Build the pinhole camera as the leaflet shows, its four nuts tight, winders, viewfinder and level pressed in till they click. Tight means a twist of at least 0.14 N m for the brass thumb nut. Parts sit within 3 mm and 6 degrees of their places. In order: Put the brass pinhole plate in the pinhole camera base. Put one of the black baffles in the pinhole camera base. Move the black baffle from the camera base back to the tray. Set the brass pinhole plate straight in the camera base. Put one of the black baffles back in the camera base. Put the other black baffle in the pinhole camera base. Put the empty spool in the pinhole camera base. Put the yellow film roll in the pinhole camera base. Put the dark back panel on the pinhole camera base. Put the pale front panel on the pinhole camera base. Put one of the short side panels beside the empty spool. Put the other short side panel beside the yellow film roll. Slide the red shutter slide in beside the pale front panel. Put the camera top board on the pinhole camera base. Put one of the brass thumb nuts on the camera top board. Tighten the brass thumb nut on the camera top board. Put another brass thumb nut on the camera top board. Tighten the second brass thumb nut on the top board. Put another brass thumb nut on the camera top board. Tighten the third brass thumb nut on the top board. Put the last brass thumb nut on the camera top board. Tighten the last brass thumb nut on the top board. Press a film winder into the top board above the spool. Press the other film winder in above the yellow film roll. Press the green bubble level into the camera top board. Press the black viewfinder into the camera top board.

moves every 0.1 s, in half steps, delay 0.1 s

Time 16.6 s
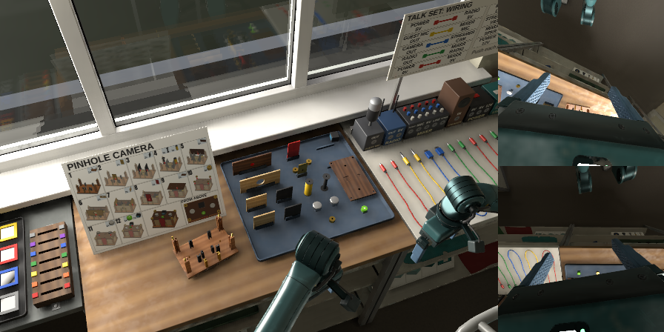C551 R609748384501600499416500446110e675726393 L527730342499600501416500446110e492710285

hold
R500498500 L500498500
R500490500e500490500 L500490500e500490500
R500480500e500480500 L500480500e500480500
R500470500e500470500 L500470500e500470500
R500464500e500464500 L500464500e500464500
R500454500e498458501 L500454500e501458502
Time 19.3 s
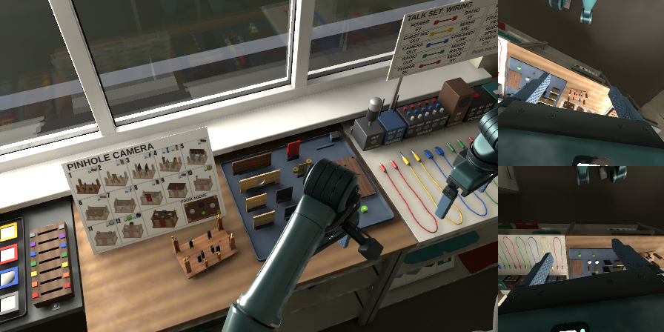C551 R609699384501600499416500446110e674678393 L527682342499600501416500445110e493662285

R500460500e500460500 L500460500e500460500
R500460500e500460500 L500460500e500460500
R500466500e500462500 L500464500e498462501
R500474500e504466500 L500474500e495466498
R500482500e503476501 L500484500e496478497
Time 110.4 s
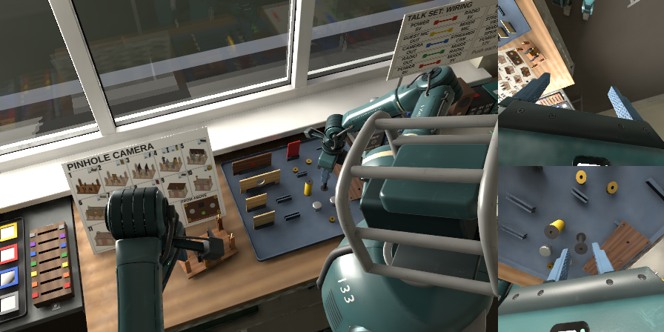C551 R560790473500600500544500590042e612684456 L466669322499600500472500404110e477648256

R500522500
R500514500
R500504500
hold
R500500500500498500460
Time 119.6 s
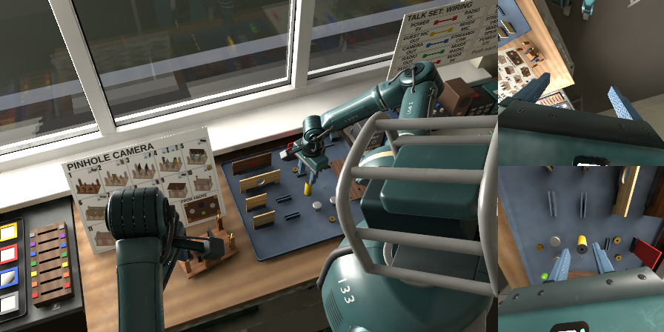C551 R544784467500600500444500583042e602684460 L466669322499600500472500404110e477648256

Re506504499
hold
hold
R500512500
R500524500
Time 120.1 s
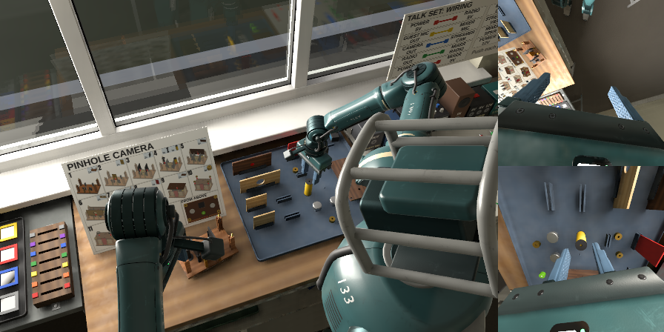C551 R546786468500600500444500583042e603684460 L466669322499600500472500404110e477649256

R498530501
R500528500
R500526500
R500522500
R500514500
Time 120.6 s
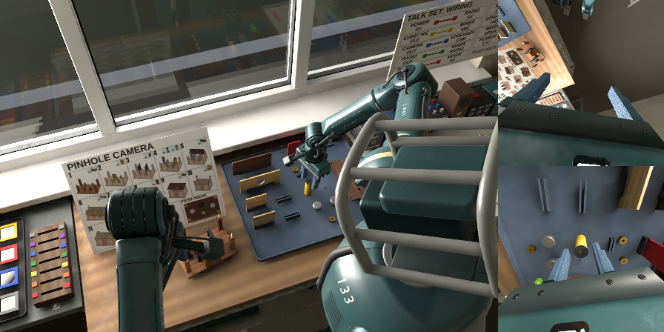C551 R546793468500600500444500583042e599686461 L466669322499600500472500404110e477649256

hold
hold
R500500500500500500460
R500500500500500500460
R500500500500500500460
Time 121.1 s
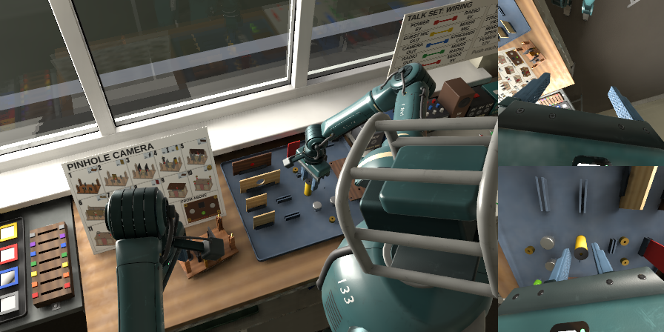C551 R546794468500600500444500583035e598686462 L466669322499600500472500404110e477649256

hold
hold
hold
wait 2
R494482496
R482464489
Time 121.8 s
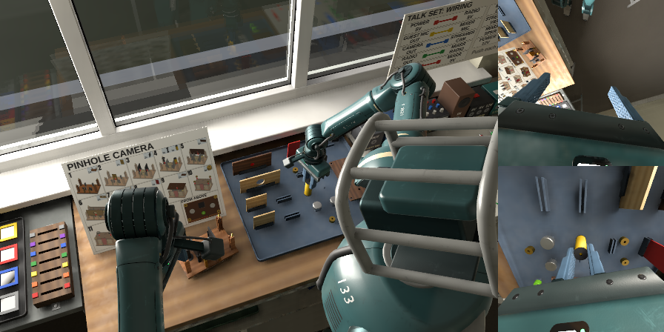C551 R546794468500600500444500583023e598686462 L466669322499600500472500404110e477649256

R456456472
R432458454
R417462446499502498500
R411464442
R410466440500504500500e427512514
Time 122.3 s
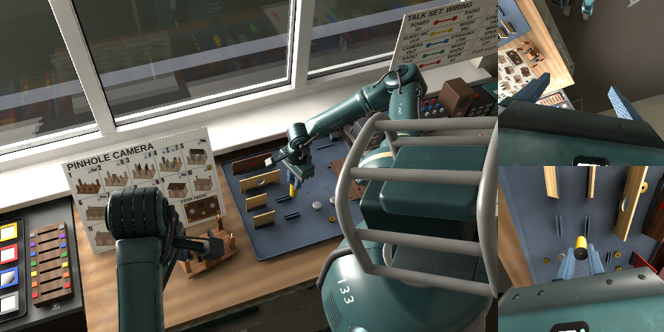C551 R528782457501600500445500584023e591688464 L466669322499600500472500404110e477649256

R409468439e417508510
R408470439e412508506
R409472439500502500500e408504501
R407472438e403502495
R408474439500502500500e404506488
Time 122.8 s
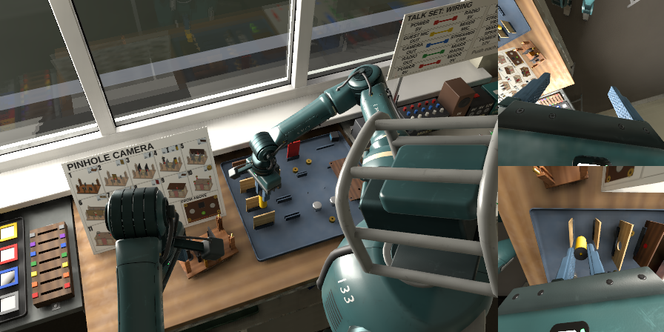C551 R506775442501600500447500585023e572689465 L466669322499600500472500404110e477648256

R407480438498502501500e402510480
R409484439498504501500e403508472
R410492440e405506467
R417502446
R445518462
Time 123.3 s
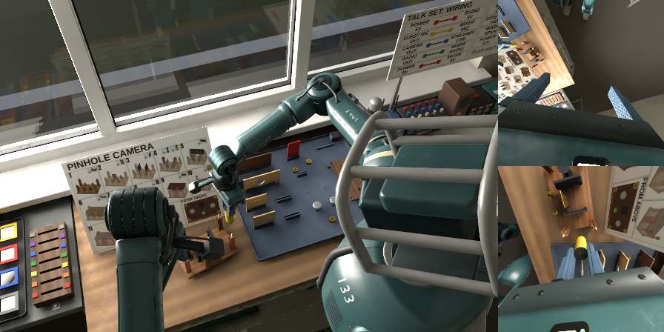C551 R481771426501600500449501586023e546691460 L466669322499600500472500404110e477648256

R471528480
R491522495
R497508499
hold
hold
R501512502499502503500
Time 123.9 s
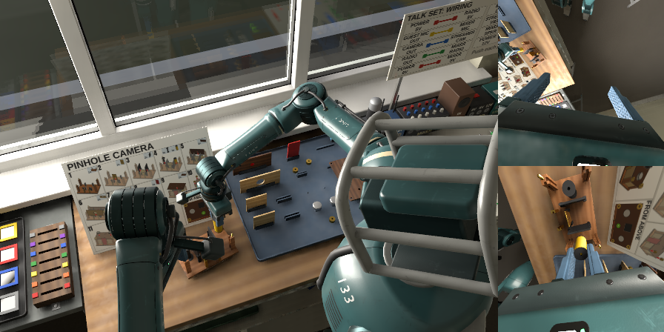C551 R475775423501600500449501586023e537694455 L466669322499600500472500404110e477648256

R501526502495502504500
R503542501
R500548500
R501550497
R499542498
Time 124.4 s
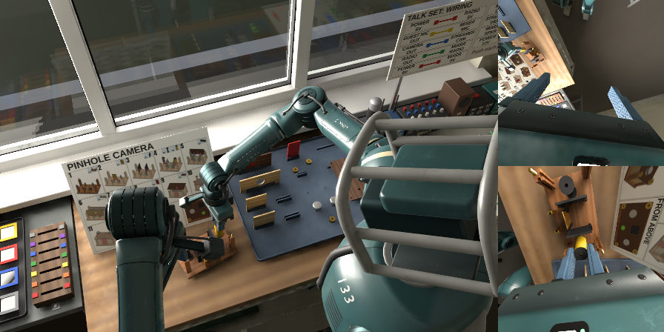C551 R475783423499600498450501586023e537698454 L466669322499600500472500404110e477648256

R500524500
hold
hold
hold
R500500500
R501504502502500499500
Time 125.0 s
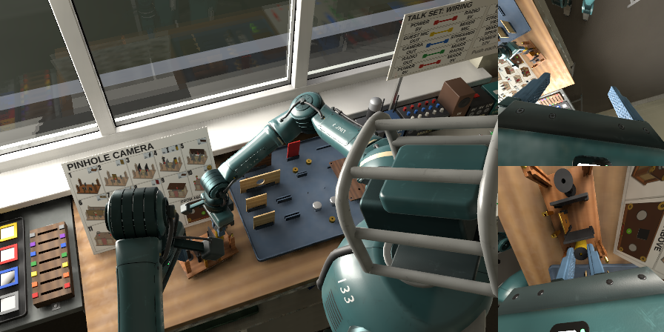C551 R475789423499600498450501586023e536701453 L466669322499600500472500404110e477648256

R501508502
R500510500
R500510500
R500510500
R500510500
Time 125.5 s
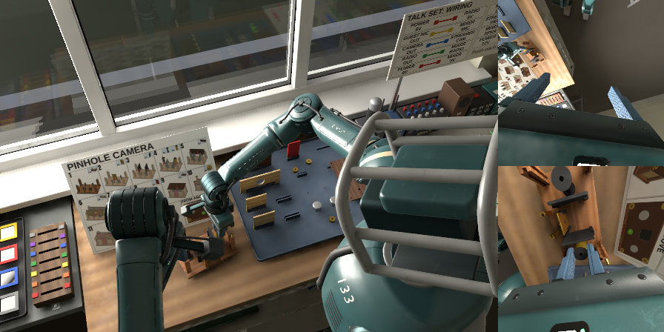C551 R475791423499600499450501586023e536701453 L466669322499600500472500404110e477648256

hold
hold
hold
R500502500
R500504500500500500514
R500504500500500500506
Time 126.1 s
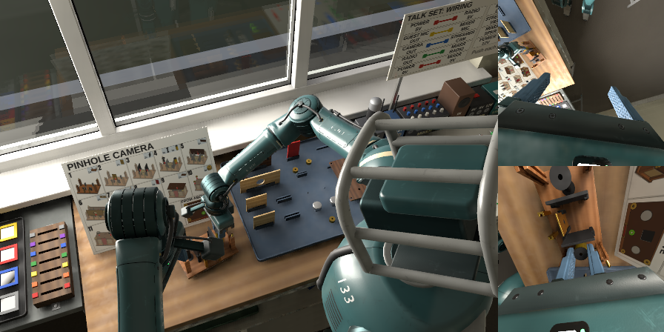C551 R475792423499600499450501586023e535702452 L466669322499600500472500404110e477648256

hold
hold
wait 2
R500476500
R504454503500500500495
R520444519
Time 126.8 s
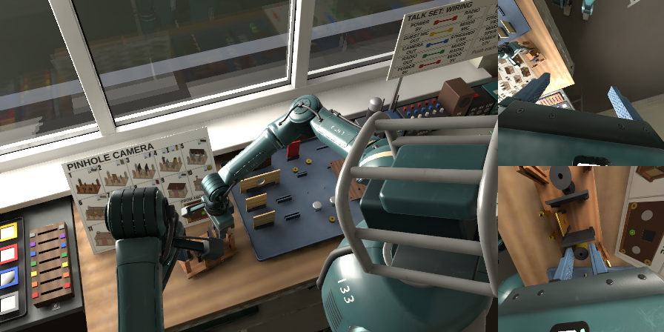C551 R475791423499600499450501586029e536702453 L466669322499600500472500404110e477648256

R540446539499504498500
R558456559499506498500
R569472572500508500500e581468537
R574486582502508499500e588476532
R570492589501508497500e586486524
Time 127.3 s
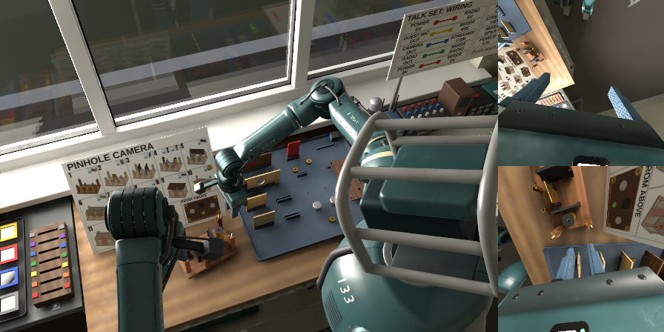C551 R487779434499600499453501588024e551694461 L466669322499600500472500404110e477648256

R561500593499508498500e578490516
R555504598500508500500e567488511
R544510603502508499500
R533512608502508499500
R520514610502508499500
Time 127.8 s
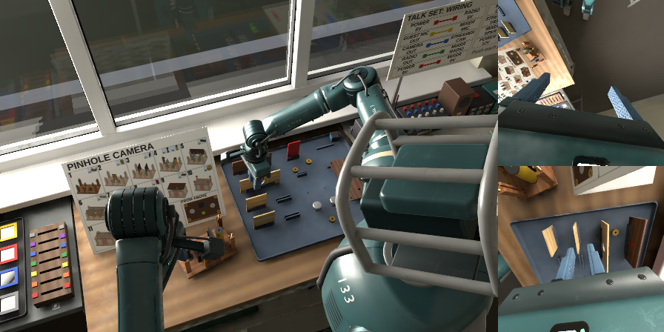C551 R503778459499600499460500592024e570690465 L466669322499600500472500404110e477648256

R509516608502508499500
R495518606502508499500
R479518596502506499500
R470516572502504499500
R469512543
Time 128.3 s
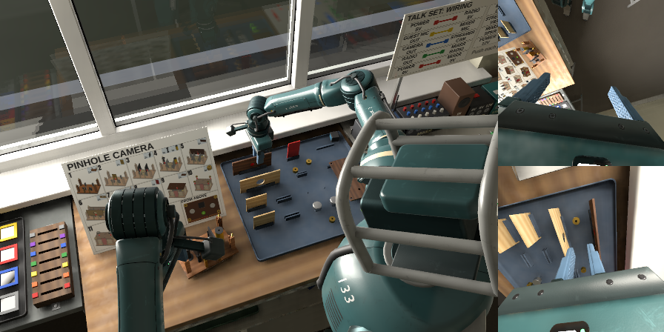C551 R504783488500600500466500594024e566693464 L466669322499600500472500404110e477648256

R478506519
R492502506
hold
hold
R501514497500502500500
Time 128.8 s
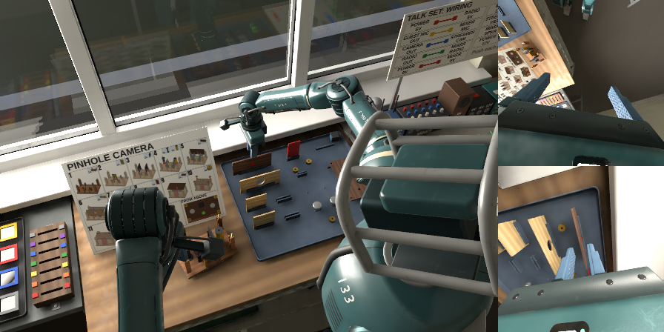C551 R500785494500600500467500594024e559696463 L466669322499600500472500404110e477648256

R501528497
R499534498
R500532500
R500530500
R500526500
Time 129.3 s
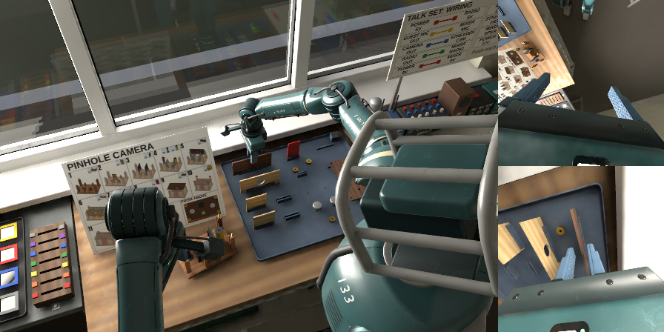C551 R500792493500600500468500595024e557699462 L466669322499600500472500404110e477648256

R500516500
R500506500
hold
R500500500500500500476
hold
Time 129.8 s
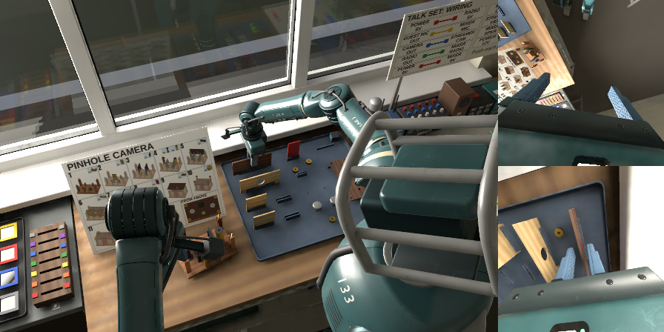C551 R500795493500600500468500595024e556701461 L466669322499600500472500404110e477648256

hold
hold
hold
hold
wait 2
R502478499
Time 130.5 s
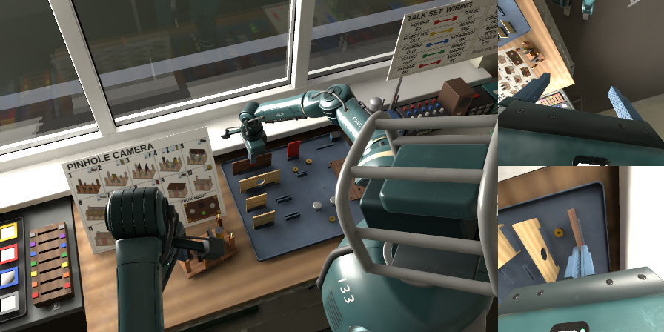C551 R500795493500600500468500595003e556701461 L466669322499600500472500404110e477648256

R505456496e521468512
R517440479
R529434458
R530434437500498500500
R522440419497496499500
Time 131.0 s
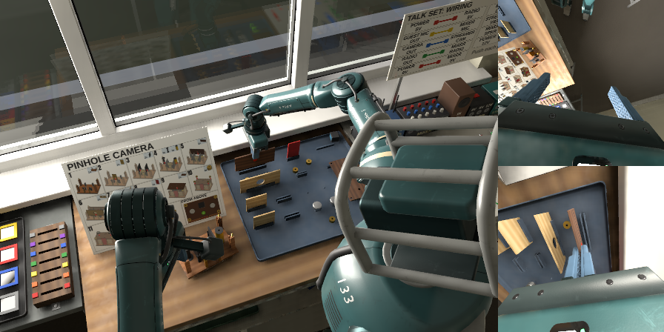C551 R504781487500600501468499595003e569691465 L466669322499600500472500404110e477648256

R512448408497494499500
R501454402499494498500
R488462399499492498500
R478466400497492499500
R464472404497492499500
